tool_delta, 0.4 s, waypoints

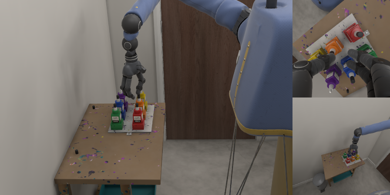R -108 779 1555, 0 100 0, -69 0 -72, 27, tips 0 -25 176, 15 25 178, -15 25 178. Base. Camera 946, -3 46 89, 100 6 0

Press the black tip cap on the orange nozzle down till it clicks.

R500493515500500500502t500499500i500501500m500499500 B500500500
